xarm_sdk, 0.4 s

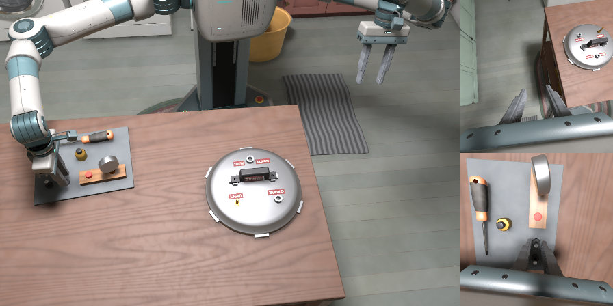R 541 -640 42, 0 0 -100, 100 -10 0, 26. L 517 309 245, 34 -10 -93, -16 -99 5, 52. Base. Camera 1210 -301 1109, -52 14 -85, 22 97 3
right.set_servo_cartesian([541.3, -639.7, 41.8, 179.9, 0.1, 84.5])
right.set_gripper_position(175)
left.set_servo_cartesian([516.6, 309.2, 244.6, 176.8, -20.7, -7.8])
left.set_gripper_position(344)
base.move(0.0, 0.0, 0.0)

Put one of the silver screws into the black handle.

right.set_servo_cartesian([541.0, -639.5, 41.2, 179.8, 0.1, 84.5])
right.set_gripper_position(3)
left.set_servo_cartesian([516.5, 309.2, 244.7, 176.8, -20.7, -7.8])
base.move(0.1, 0.0, 0.0)
